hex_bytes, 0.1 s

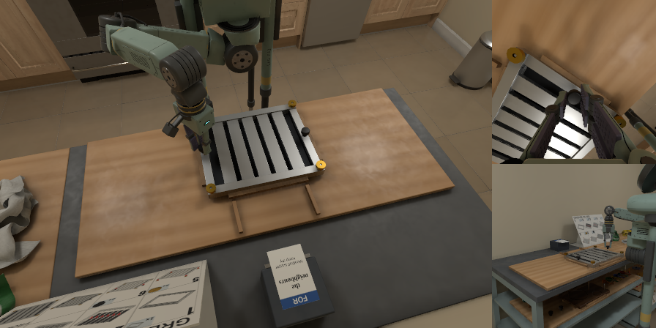R -124 593 451, 1 100 0, -75 0 67, 23. Base. Camera 1556, -1 84 55, 100 1 0

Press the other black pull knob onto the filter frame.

800800800800800800E2F800800800
